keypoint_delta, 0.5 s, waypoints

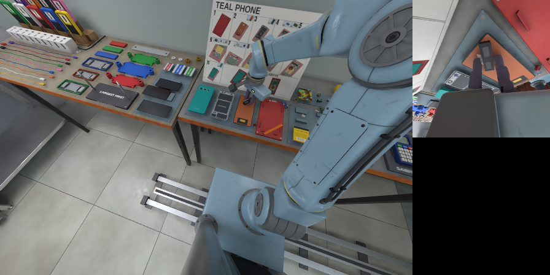R 185 458 436, 0 100 0, 56 0 -83, 22. Base. Camera 1310, 0 89 46, 100 0 0

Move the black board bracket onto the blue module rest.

R500501499512500483488500519 B500500500
